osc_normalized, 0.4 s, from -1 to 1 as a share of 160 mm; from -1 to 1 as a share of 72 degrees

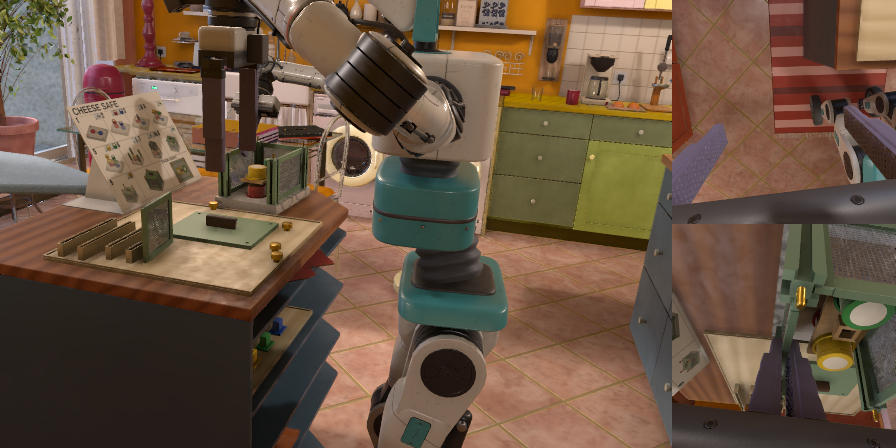R 551 -432 992, 11 57 -82, -98 19 0, 5. L 310 370 1170, 0 0 -100, 0 -100 0, 128. Base. Camera 38 1182 1356, 14 -94 -32, -98 -16 5

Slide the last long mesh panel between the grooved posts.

[0.001, 0.000, 0.017, 0.007, -0.005, 0.000, 0.75, 0.000, 0.000, 0.000, 0.000, 0.000, 0.000, -1.00, 0.000, 0.000, 0.000]
